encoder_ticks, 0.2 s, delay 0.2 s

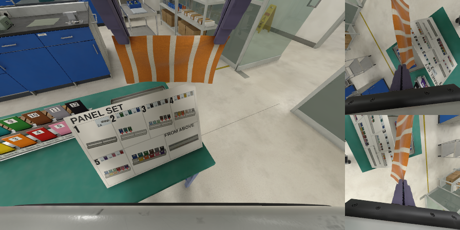R joints 147 30 -105 105 -66 84 -20, 445 -106 435, 47 0 -88, 88 0 47, 2. L joints 137 32 -93 105 -73 93 -17, 445 110 435, 47 0 -88, -88 0 -47, 2. Torso joints 396. Base. Head 0 52. Camera 146 0 537, 61 0 -79, 0 -100 0
3717,2392,848,3241,1296,3001,1818,2,3602,2416,989,3247,1214,3101,1856,2,396,0,0,2048,2048,2640

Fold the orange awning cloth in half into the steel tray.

3717,2396,849,3243,1295,3001,1817,1,3602,2413,989,3246,1214,3102,1858,1,396,20,3,2162,2048,2640
